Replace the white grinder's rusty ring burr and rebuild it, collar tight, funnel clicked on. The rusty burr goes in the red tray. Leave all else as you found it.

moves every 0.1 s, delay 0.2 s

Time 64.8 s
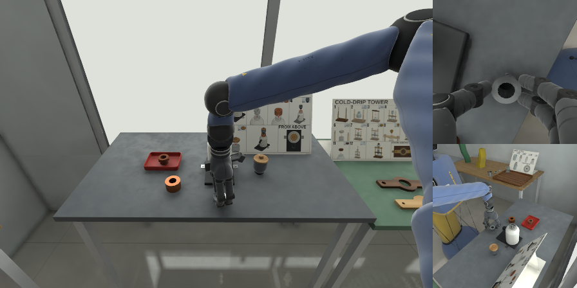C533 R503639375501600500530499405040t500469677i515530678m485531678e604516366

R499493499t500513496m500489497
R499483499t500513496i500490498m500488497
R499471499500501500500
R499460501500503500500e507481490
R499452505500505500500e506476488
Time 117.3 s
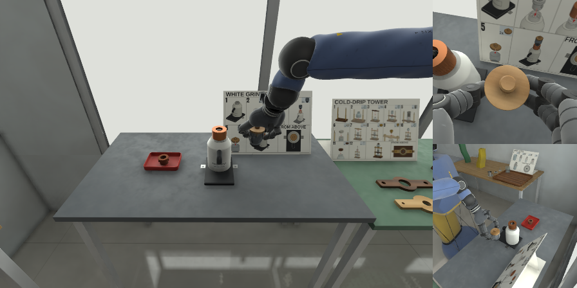C533 R534596416491581558599500515048t500465676i515535677m485536678e644510338

R460465509500496500500e472478512
R456471510500496500500e468481515
R454479510500496500500e466484516
R456491509500496500500
R462502508500497500500
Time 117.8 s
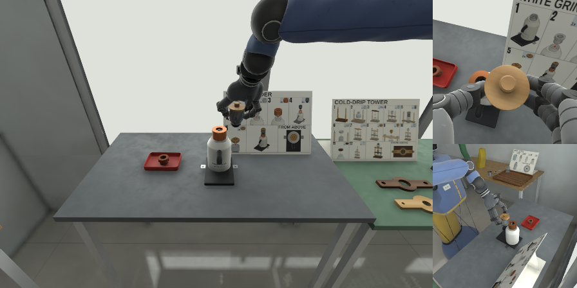C533 R515580421488581557598499522048t500465676i515535677m485536678e631499343

R478513505500498500500
R492516501
R500510498500499501500
hold
hold
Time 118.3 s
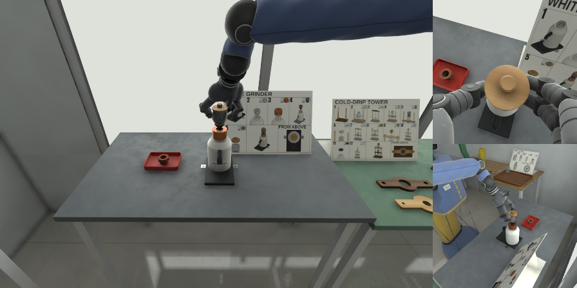C533 R503584424486582556597499526048t500465676i515535677m485536678e618497350

hold
R499499499
R499500499
R499500499
R499502498
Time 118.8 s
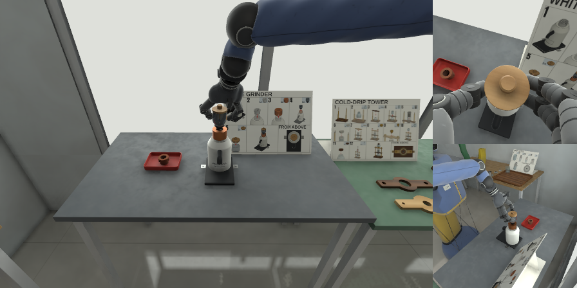C533 R502585424485582555596500526048t500465676i515535677m485536678e619498351

R499503498
R499504499
R499504499
R499504498
R499505498e501503501
